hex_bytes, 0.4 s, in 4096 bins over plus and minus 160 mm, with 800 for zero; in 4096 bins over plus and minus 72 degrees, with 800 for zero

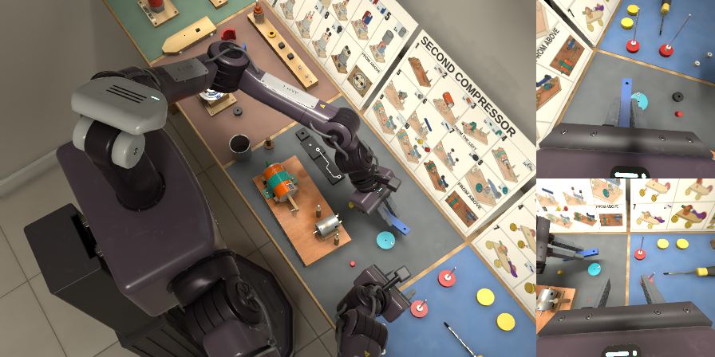R 197 1369 325, 50 77 41, 64 0 -77, 55. L 199 1442 502, 45 80 -40, -68 1 -73, 17. Base. Camera 1516, -6 92 39, 100 7 0

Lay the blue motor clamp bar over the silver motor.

8008008008008008007FE651B294C17398088FCFFF800800800
